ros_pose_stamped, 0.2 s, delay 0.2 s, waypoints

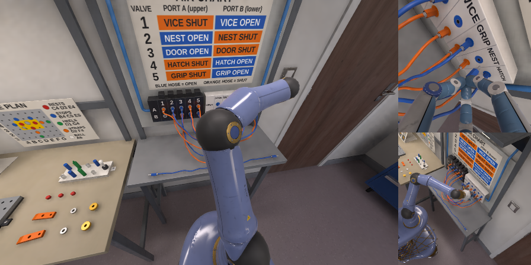R 580 -224 268, 74 -1 -67, 32 -87 37, 2, tips 0 -7 146, 8 5 147, -7 7 148. Base. Head -10 41. Camera 24 136 617, 74 -13 -66, -18 -98 0
pose: {position: {x: 0.5795, y: -0.2238, z: 0.2682}, orientation: {x: 0.884, y: 0.229, z: 0.393, w: 0.107}}
gripper: {position: 0.0015}
thumb: {thumb_x: 0.0000, thumb_y: -0.0065, thumb_z: 0.1462}
index: {index_x: 0.0083, index_y: 0.0049, index_z: 0.1472}
middle: {middle_x: -0.0068, middle_y: 0.0074, middle_z: 0.1476}
base: {forward: 0.0000, left: 0.0000, turn_left: 0.000}
head: {pan: -0.176, tilt: 0.717}

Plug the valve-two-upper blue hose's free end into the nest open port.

pose: {position: {x: 0.5881, y: -0.2220, z: 0.2650}, orientation: {x: 0.882, y: 0.231, z: 0.397, w: 0.107}}
gripper: {position: 0.0010}
thumb: {thumb_x: 0.0000, thumb_y: 0.0044, thumb_z: 0.1402}
index: {index_x: 0.0051, index_y: 0.0027, index_z: 0.1450}
middle: {middle_x: 0.0095, middle_y: -0.0055, middle_z: 0.1364}
base: {forward: 0.0005, left: 0.0000, turn_left: -0.001}
